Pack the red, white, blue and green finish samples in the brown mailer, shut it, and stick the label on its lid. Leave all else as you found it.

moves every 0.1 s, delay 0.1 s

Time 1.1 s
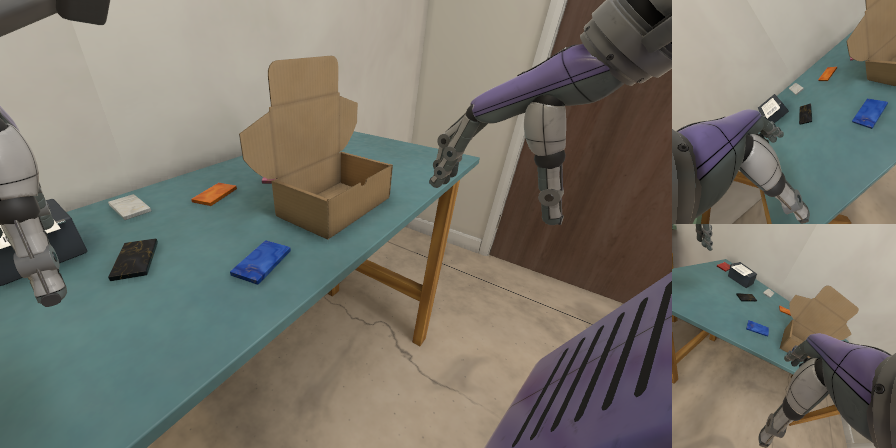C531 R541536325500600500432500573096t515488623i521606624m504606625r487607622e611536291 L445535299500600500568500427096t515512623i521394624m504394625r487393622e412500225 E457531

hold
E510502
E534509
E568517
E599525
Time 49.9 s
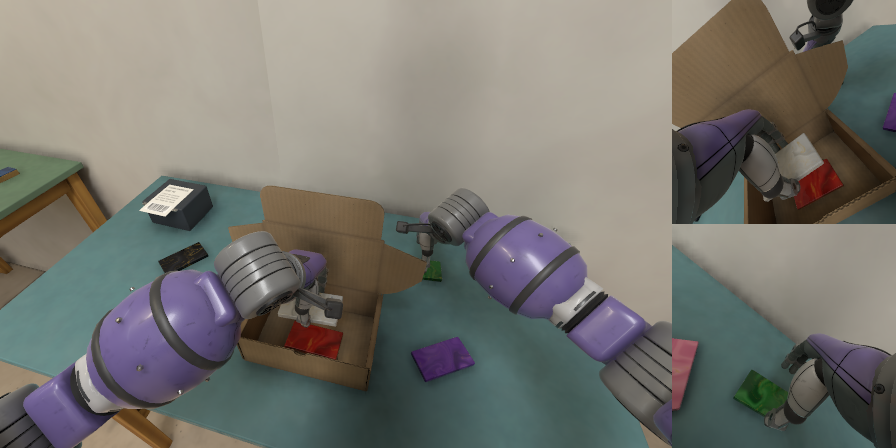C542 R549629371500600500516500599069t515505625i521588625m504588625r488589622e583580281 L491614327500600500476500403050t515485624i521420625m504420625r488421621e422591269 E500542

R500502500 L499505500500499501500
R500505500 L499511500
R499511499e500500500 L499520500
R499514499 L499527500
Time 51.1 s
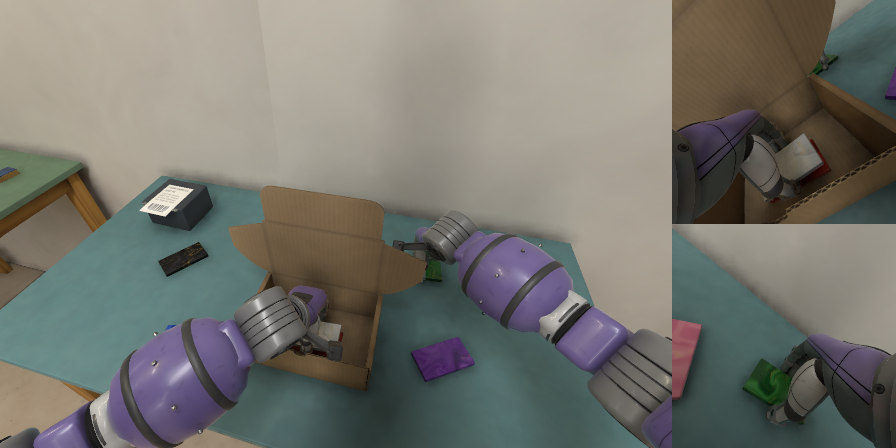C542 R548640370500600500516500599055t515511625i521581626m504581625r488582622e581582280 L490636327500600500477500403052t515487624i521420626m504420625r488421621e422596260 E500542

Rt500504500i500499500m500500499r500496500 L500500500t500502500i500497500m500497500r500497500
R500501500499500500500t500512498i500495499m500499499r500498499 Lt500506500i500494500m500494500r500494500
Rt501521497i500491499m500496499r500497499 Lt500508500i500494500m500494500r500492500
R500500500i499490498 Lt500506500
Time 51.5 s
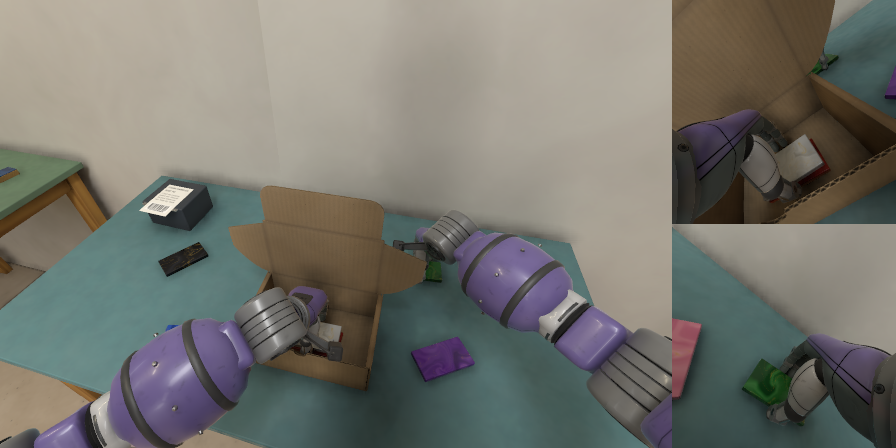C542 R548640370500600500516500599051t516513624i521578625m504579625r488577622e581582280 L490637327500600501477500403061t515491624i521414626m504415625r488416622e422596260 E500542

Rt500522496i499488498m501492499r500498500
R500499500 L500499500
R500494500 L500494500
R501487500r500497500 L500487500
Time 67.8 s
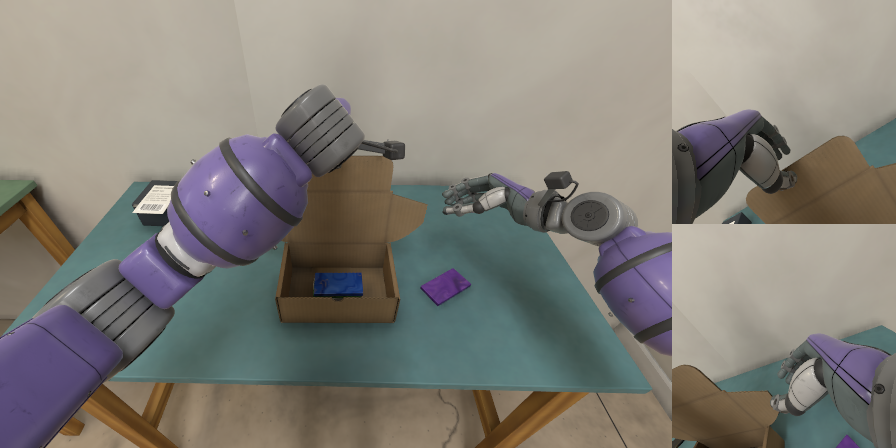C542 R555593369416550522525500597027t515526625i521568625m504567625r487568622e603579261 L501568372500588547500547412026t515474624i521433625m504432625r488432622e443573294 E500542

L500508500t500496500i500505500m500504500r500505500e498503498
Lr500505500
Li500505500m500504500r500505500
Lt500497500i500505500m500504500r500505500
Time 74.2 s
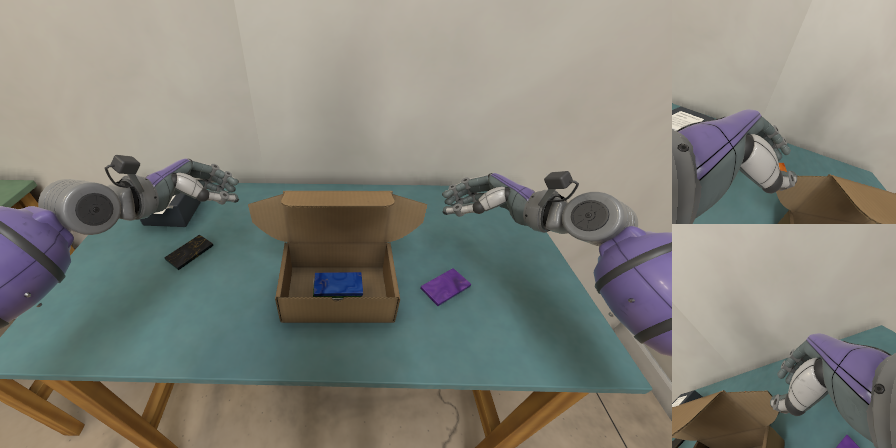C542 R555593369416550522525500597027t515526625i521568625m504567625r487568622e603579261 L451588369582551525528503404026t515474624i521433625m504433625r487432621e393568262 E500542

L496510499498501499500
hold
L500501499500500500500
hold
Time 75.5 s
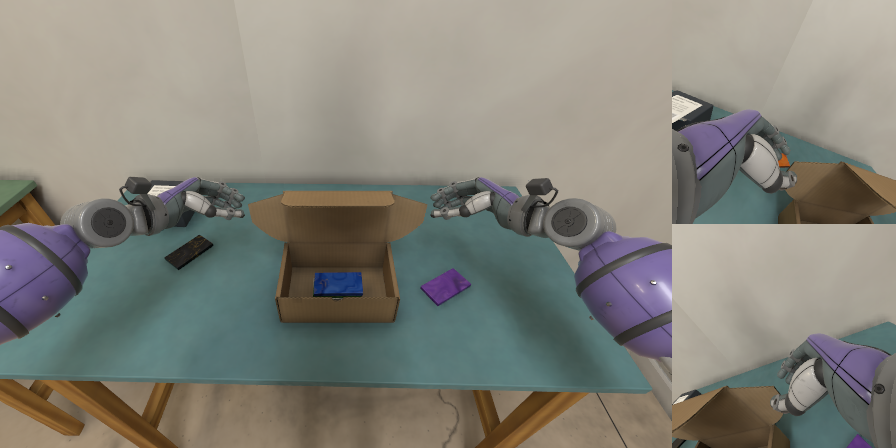C542 R549597370416549522525499597027t515526625i521568625m504567625r487568622e599582263 L454596370584550523526500404026t515474624i521433625m504433625r487432621e396571264 E500542

R484509504 L516509504
R489506503t500504500i500497500m500497500r500497500 L511507502t500498500i500502500m500502500r500502500
R495503501t500506500i500495500m500495500r500495500 L505504501t500496500i500504500m500504500r500504500
Rt499506500i500495500m500495500r500495500 Lt500496500i500505500m500504500
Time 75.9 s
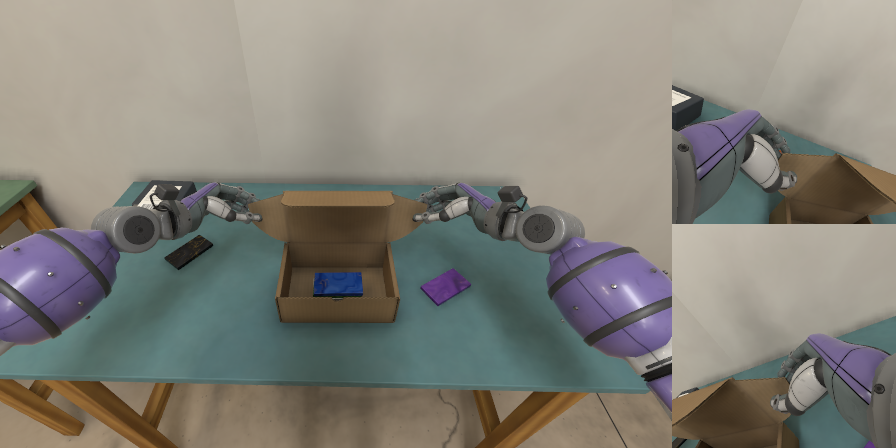C542 R542600372416549522525499597025t516527625i521567625m504567625r487567622e595585265 L461600371584550523526500404025t515474624i521433625m504433625r487433621e400574267 E500542

R500501500t499506500i500495500m500495500r500495500 Lt500496500i500505500m500504500r500504500
Rt500506500i500495500m500495500r500495500 Lt500496500i500505500m500504500r500504500
Rt500506500i500494500m500495500r500495500 Li500505500m500504500r500504500
Rt500506500i500494500m500494500r500495500 Lt500496500i500505500m500505500r500504500
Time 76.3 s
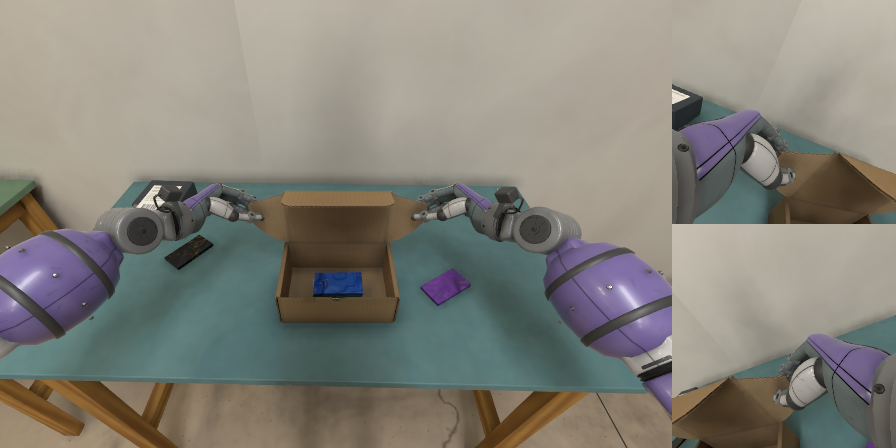C542 R542601372416549522525499597011t515534625i521561626m504560626r487561622e595585265 L461601372584550523526500404015t515469624i521439625m504439625r487438621e400574267 E500542

Rt500506500i500494500m500494500r500495500 Lt500496500i500505500m500505500r500504500
Rt500501500i500494500m500494500r500499500 Li500505500m500505500r500504500
Rt500505498i499498499m500499499r500498499 Lt500496500i500505500m500505500r500505500
Rt501510496i499497498m500499498r500498499 Lt500496500i500505500m500505500r500505500
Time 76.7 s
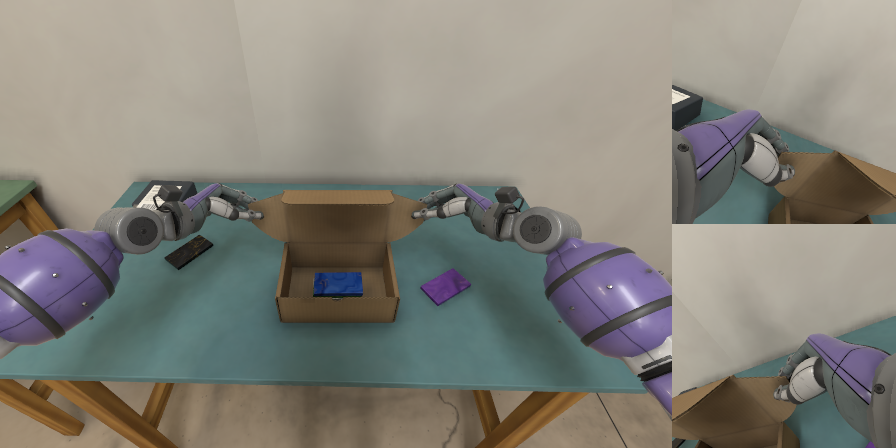C542 R542601372416549522525499597001t515538626i521554626m504554626r487557622e595585265 L461601372584550523526500404004t515464624i521445626m504444625r487442621e400574267 E500542

Rt501511496 Lt500499500i500502500m500502500r501500500
Rt501510497i500497499m500497499 Lt500496498i500502498m500500499r501501500
Lt500493498i499504498m500501499r500501499
R500500500500501500500 Lt500493498i500502498m500501499
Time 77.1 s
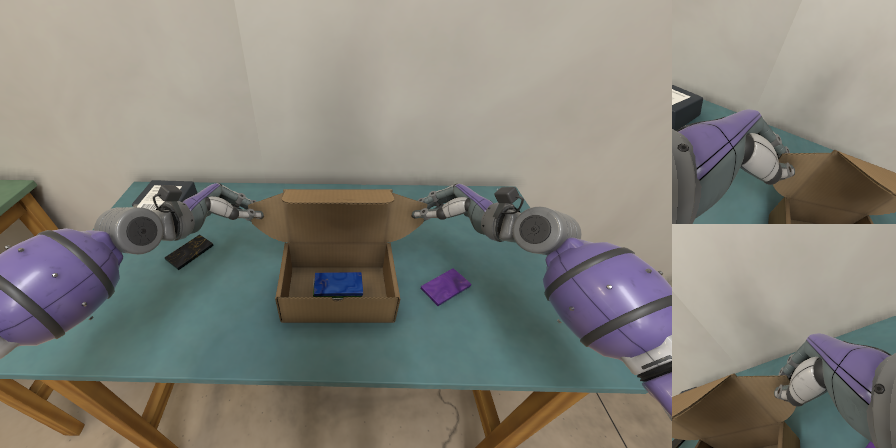C542 R542601372416549522525499597000t515539624i521553625m504555625r487557622e595585265 L461601372584550523526500404001t516464625i521449626m504447626r488445622e400574267 E500542

R500500497499504500500r501498499 L500500497500496500500t500492498i500504499m500503499
R499500494499508500500 L502501494500492500500i500505499
R497501491500513500500 L504501490500487500500t500493498
R496501488500517500500 L505501488500483499500i499505498
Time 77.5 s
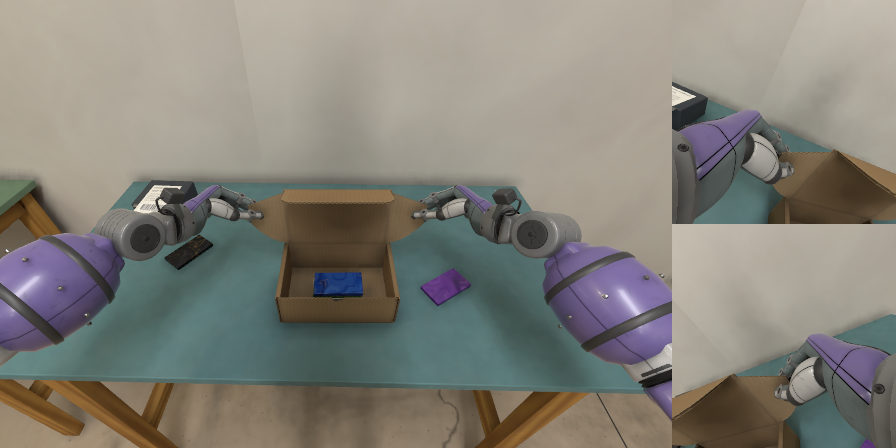C542 R541601371417550527531500595000t515539625i521553625m504555626r487557622e595586263 L461601371582550528532500405000t515462624i521448626m504447625r487445621e400576265 E500542

R494501486500520501500 L506501486500480499500
R492501484501523501500 L507502484501477499500
R489502481501525502500 L510502481501475499500
R487503480501524502500 L513503480501475498500
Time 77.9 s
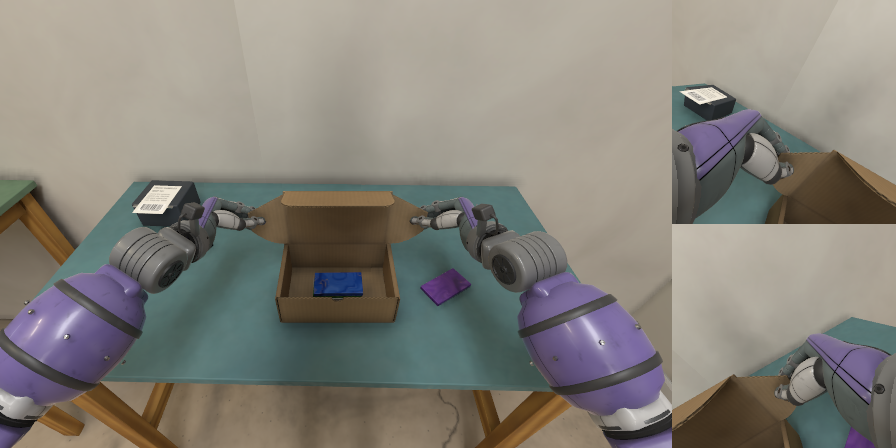C542 R540601367426549546553500585000t515540624i521553625m504555626r488558622e583599252 L462601366574549546553500415000t515462624i521449626m504446625r487444622e411592254 E500542

R484503480501522501500e442521476 L516503480501477498500
R481504482501520501500e453513481 L519504482501480499500
R479504485501516501500t501507498i500496498m500496498r500499499e464507486 L521504485501485499500e541513487
R477504488501511502500e473503489 L523504487502489498500e524506493
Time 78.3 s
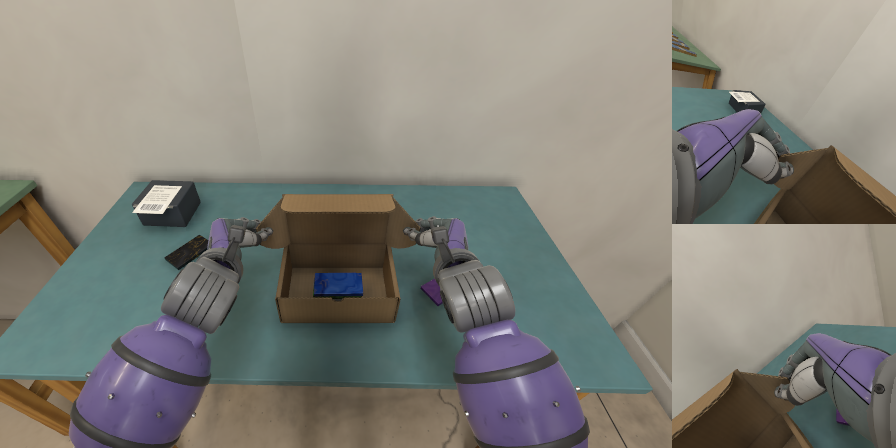C542 R535602358448546571580499560000t515540624i521554626m504555626r488556621e560609242 L467602358552547572581500441000t515462624i521448626m504447625r487445621e435606244 E500542

R478507489503506502500e486502488 L521507489503494498500e512503493
R483512488506502503500e499502483 L516512487505498497500e501502488
R490517486507500505500e508502479 L511517486507500495500e494502481
R495521486509499506500e511501477 L506521486509501494500e497502475
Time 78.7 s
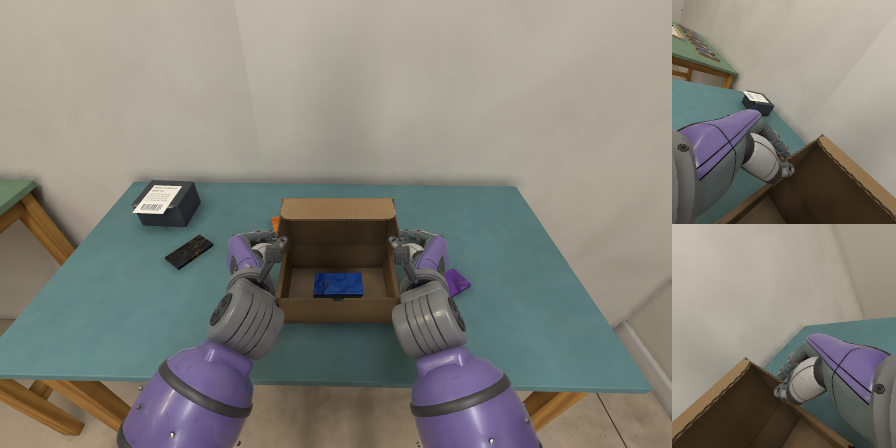C542 R529604353455541580587499549001t516540625i522556626m504554625r488556621e553610236 L474604353544541580587501451001t516462624i521445626m504448625r487446621e440608240 E500542

R497522488508499505500e509500479 L503522488508501495500e502503475
R498519491506498504500e506500484 L502519491506501496500
R498514494504498503500t500504499i499496499m500497499e505500490 L502514494504502497500
R498508498t501500500i500499500m500499500e507499497 L502508498502502498500
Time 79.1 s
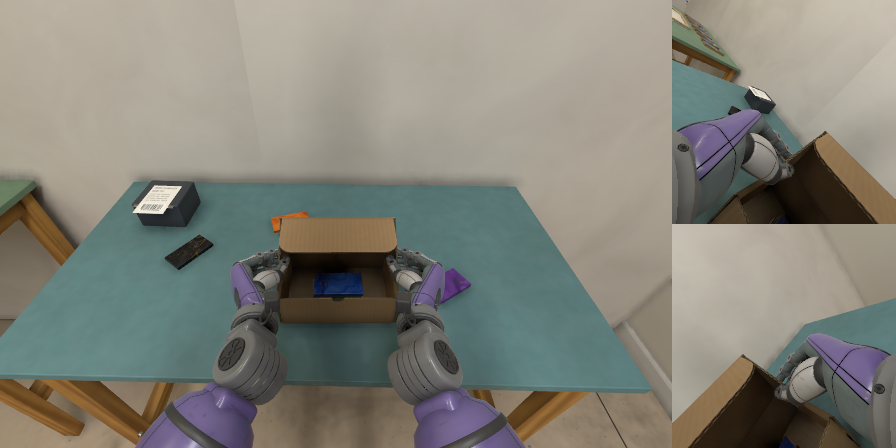C542 R528611348453527584587499549002t515539625i522557626m504556626r488556621e556610227 L475610348546527584588501452002t515463624i521445627m504446626r487446621e441609230 E500542

R498504500500499501500t501499500i500501500m500501500r500501500e507499502
R498502501t501499500i500501500r500502500
Rt501498500i500502500m500502500r500503500
Rt500498500i500502500m500503500r500503500
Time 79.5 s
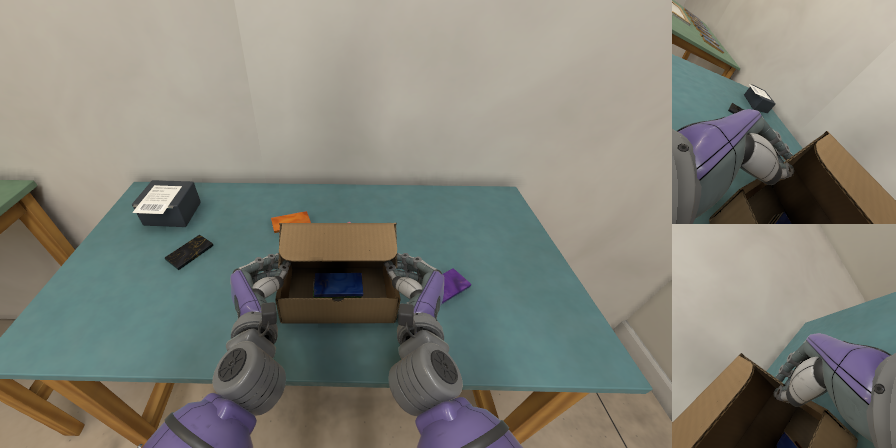C542 R528612347452525584587500550006t515538625i522559626m504557626r488557621e558610227 L475612347547524585587500451002t515463624i521445627m504446626r487446621e441609228 E500542

Rt500492500i500507499m500508499r500508500
Rt500488499i499513498m501512498r500514501 Lt502493498i499509497
Ri499513498m501513499r500511501
Ri499507499m500506500r500505501
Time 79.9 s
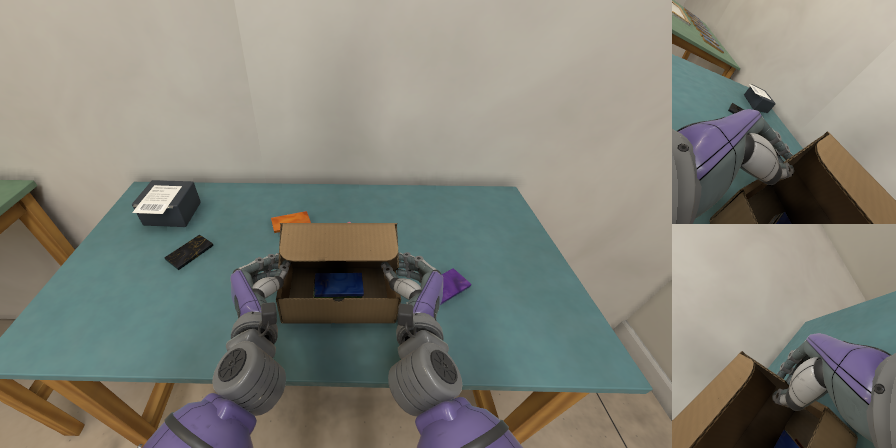C542 R527613347451525584586500550020t515531625i522566625m504565625r488565621e558610227 L475612347548524585587500451002t515463624i521445627m504446626r487446621e441609228 E500542

Ri500499500m500500501
Ri500496501r500499500 L502502500
Rm500498500
Re506499502
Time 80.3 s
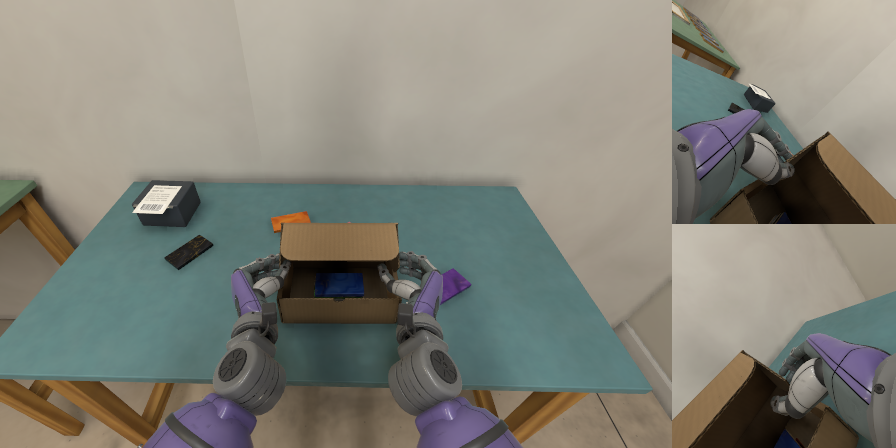C542 R527613347451525584586500550032t515525624i521572625m504571626r488570622e558610227 L475612347548525584587500451002t516463624i521445627m504447625r487446621e441609228 E500542

R501500497i500499500e512498501
R503500491e514498496
R507499485499499499500t500494500i500505500m500506500r500506500
R514494480498497496500t500488500i500511500m500511500r500511500
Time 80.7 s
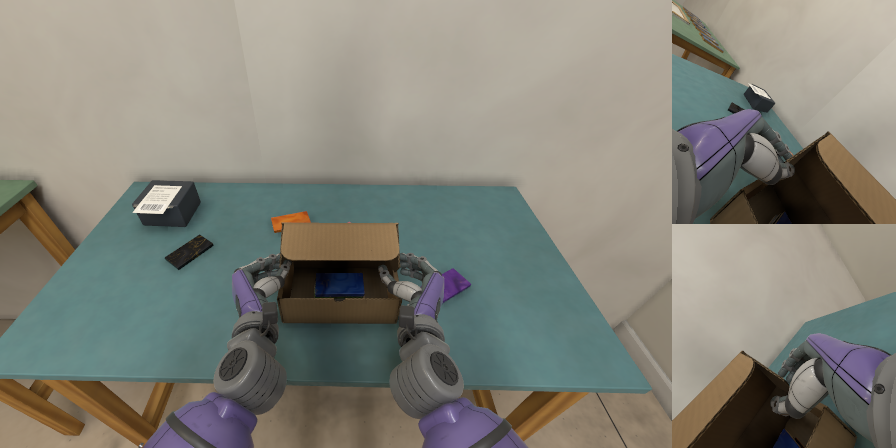C542 R528613346451525584586500550030t515524624i521570625m504569625r488570622e562609227 L475612347548525584587500451002t516463624i521445627m504447625r487446621e441609228 E500542

R522484483496492490500t500487500i500513500m500513500r500513500
R529473495493485482500e577472517
R528465506490480476500e590457540
R520465511488479473500e578447550
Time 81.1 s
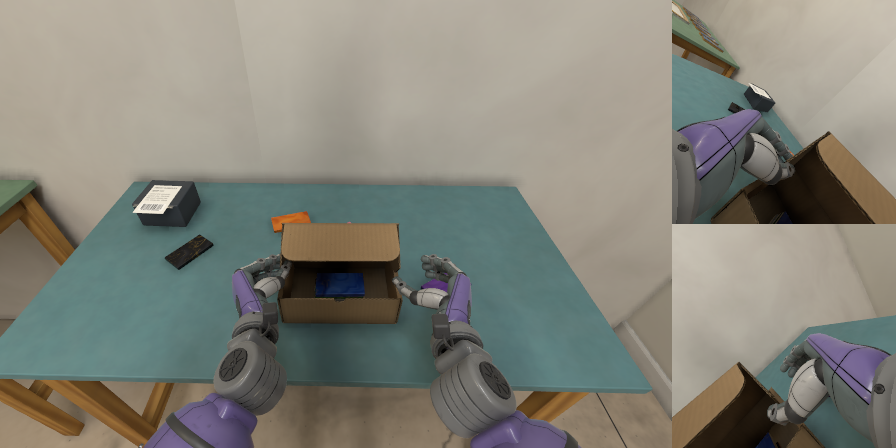C542 R536606340447537576579491560055t515512624i521582625m504582625r488583622e582603226 L475612347548525584587500451002t516463624i521445626m504447625r487446621e441609229 E500542

R508469511488479473500e556446551
R498470513488479473500e537449553
R489475514488479473500
R480477515488479473500
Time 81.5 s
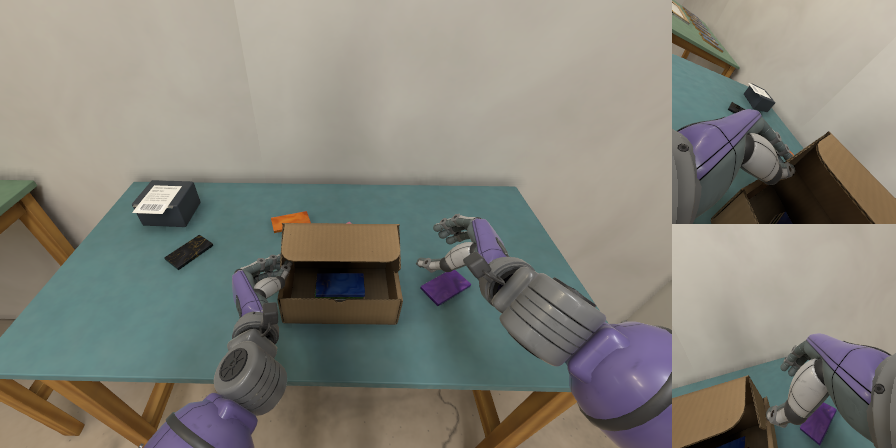C542 R541594343449569550550477583058t515511624i521583625m504583625r488584622e607581248 L475612347548525584587500451002t516463624i521446626m504447625r487446621e441609229 E500542

R470481514488479474500
R458485513488479474500
R450491510490480476500 Lt499492498m500502499
R445496507491483479500
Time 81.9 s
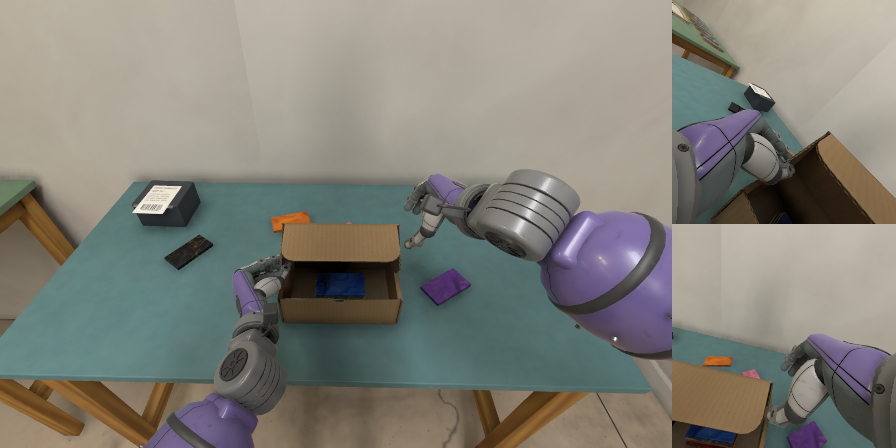C542 R532587348467590526518479596058t515511624i521583625m504583625r488584622e601572273 L475612347548525584587500451002t516463624i521446626m504447625r487446621e441609229 E500542

R444501505493486482500e449488546
R449504503494489486500
R459504502496492490500
R473503501498495494500
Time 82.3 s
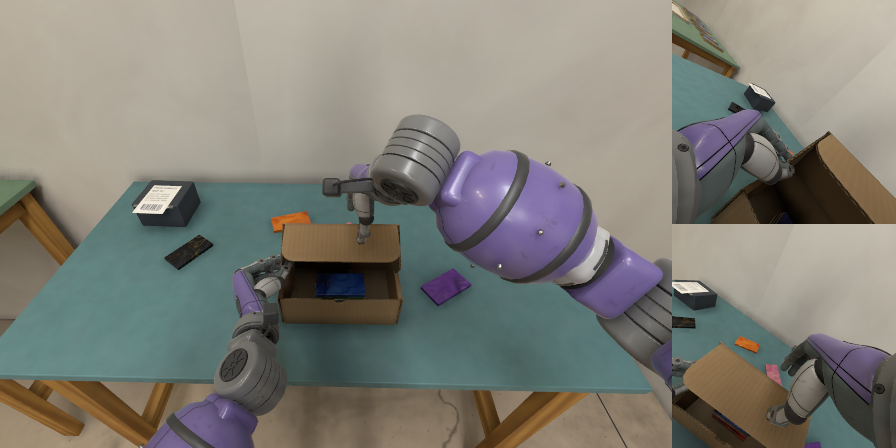C542 R510587349491599509489490599058t515511624i521583625m504583625r488584622e579567293 L476612347548525584587500451002t516464625i521446626m504447625r487446621e441609228 E500542

R485503500499497497500
R495501500
hold
R500500501
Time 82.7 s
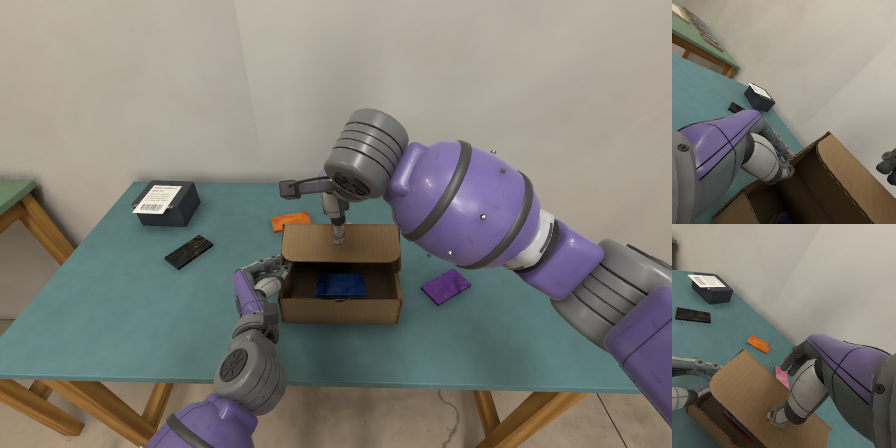C542 R500588349499600505482495598058t515511624i521583625m504583625r488584622e571566296 L475612347548525584587500451002t515464625i521446626m504447625r487446621e441609228 E500542

hold
R500502500 Lt500496499i500505499m500501500
R501505499 L500501500t500499500i500501500m500501500
R502509499 Lt500501500i500499500m500499500r500499500
R502513499500501501500 L500501500t500501500i500496501m500498500r500498500
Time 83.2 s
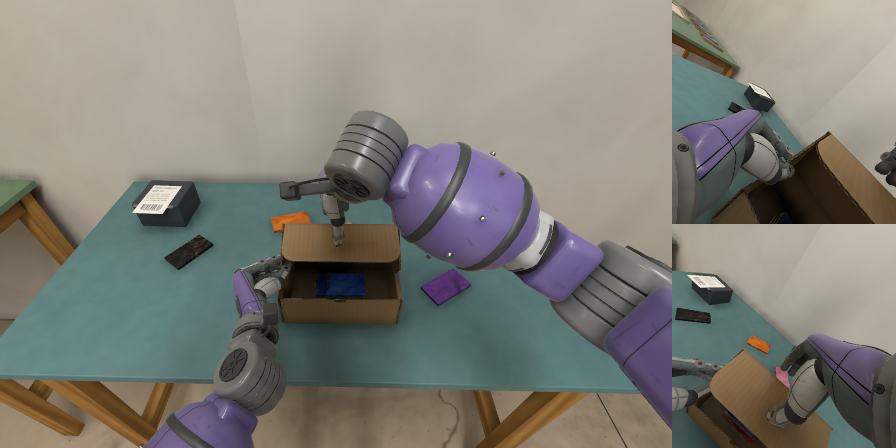C542 R500589349499600505482495598058t515511624i521583625m504583625r488584622e572566296 L475612347548525584587500450003t516464625i521445627m503447626r487446621e441609228 E500542

R502514499t500505500i500495500m500495500r500495500 L499501497t500502500i500497500m500497500r500497500
R502512499500501500500t500506500i500497500m500498500 L498501493t500502500i500494501m500497500r500496500
R501510500t500513499i500494499m500497499 L494500487t500507499i500491498m500491499r500492500
R500512501t500508500i500496500r500496500 L489501480t500505500m500492500
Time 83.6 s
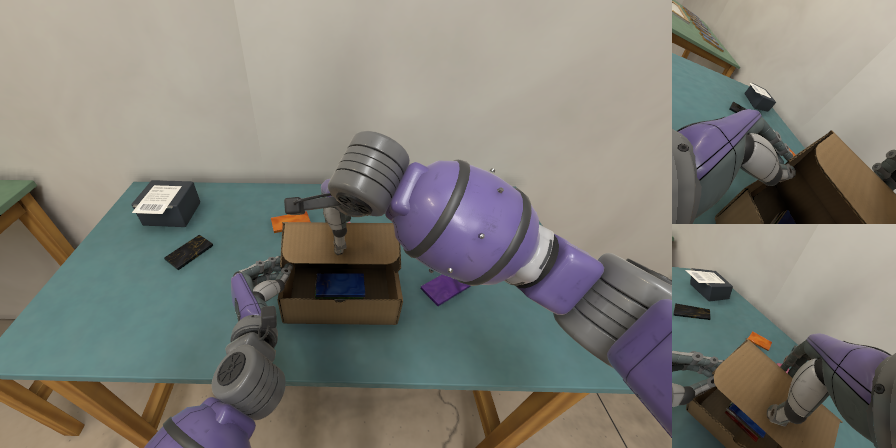C542 R501594349498600505483494598053t515513624i521581625m504580625r488580622e573569294 L475613345548525584587500450008t516467625i521443627m503444626r487443621e440609227 E500542

R502513501501500500500t500507500i500495500m500498500r500496500 L483500478t500500499i500499498m500497500r500498501
R505512499503500499500t500504500i500495500m500498500r500495500 L474498482t500503500i500497500m500496501r500496501e476492481
R506512497507500499500t500505500 L467495489i500497500m501495500r500495500e470490487
R503512496513500499500i500494500m500498500r500497500 L466494494e471489491
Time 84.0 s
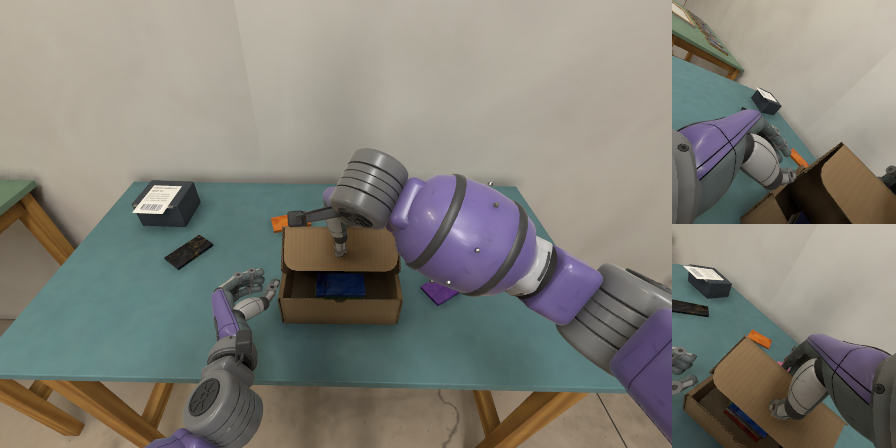C542 R501598349499600508484492598044t516520624i521580625m504579625r488576622e574571292 L467612337548525584587500450018t516470624i521437625m503437625r487437622e434607218 E500542

R502513495516501499500t499504499m500497500 L470494496e475490493
R502512495517500499500t498504499i500494500r500498500 L479495497e482492496
R501512496517500499500t498504499m500497500r500498500 L489498499
R501512496518500500500
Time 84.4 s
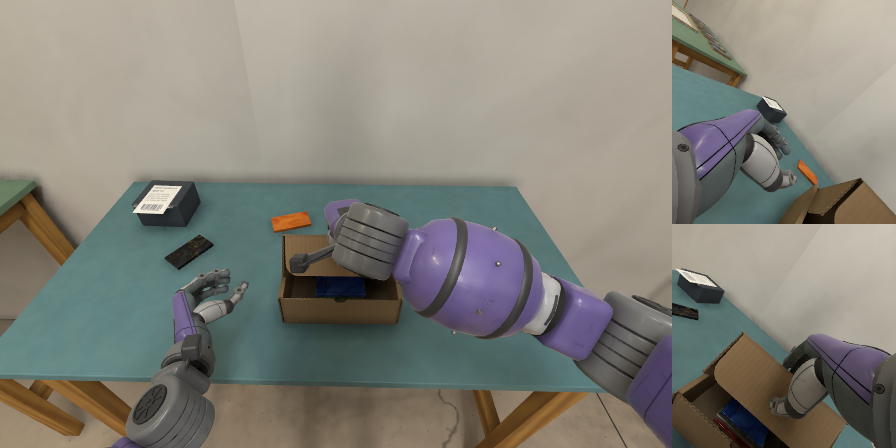C542 R502602348500596529484472594039t517523624i521577625m504576625r488573622e578576287 L455610335548525584587500450025t515473624i521433625m504432625r487432621e423603215 E500542

R501513495517500500500e506513485
R501513494515500499500t499503500i500495499m500499500r500498500e505511487
R501514495513500499500
R501515495511500500500
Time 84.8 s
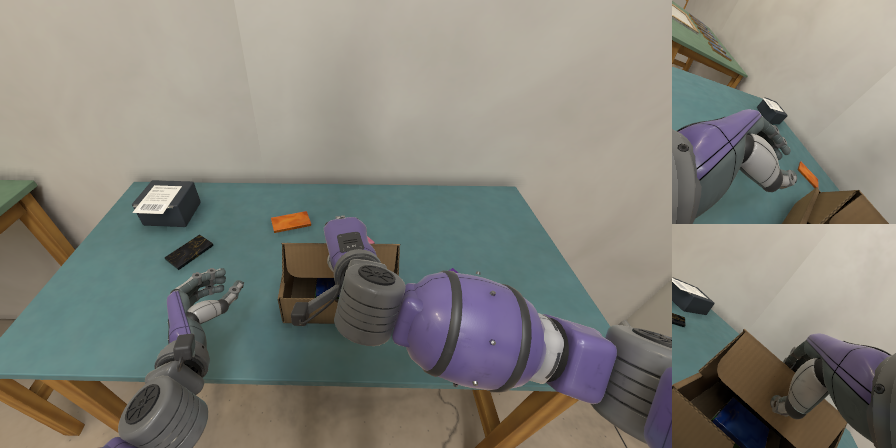C542 R502606347500586552484449584035t516525623i521575625m504574625r488571622e580582281 L454610335548525584587500450025t515473625i521433625m504432625r487432621e422602215 E500542

R501514494509500500500
R501513494508500499500t499503500i499496500m500499500r500499500
R501512495506500499500
R501512496504500500500
